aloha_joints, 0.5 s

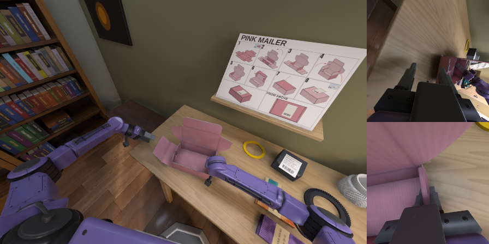R joints 44 32 104 107 -129 -100 110, 494 -79 24, 51 -6 -86, -12 -99 0, 14. L joints 43 65 121 79 -38 -70 10, 546 324 72, 22 -70 -68, -8 -71 70, 58. Torso joints 749. Base. Camera 126 18 707, 69 16 -71, 22 -98 0
[0.757, 1.138, 2.116, 1.372, -0.657, -1.213, 0.169, 0.62, 0.770, 0.557, 1.824, 1.875, -2.246, -1.752, 1.923, 0.15, 0.749, 0.000, 0.000, 0.000]

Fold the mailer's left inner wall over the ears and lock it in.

[0.758, 1.133, 2.113, 1.371, -0.661, -1.211, 0.170, 0.62, 0.763, 0.555, 1.806, 1.862, -2.303, -1.721, 1.929, 0.11, 0.748, 0.000, 0.000, 0.000]
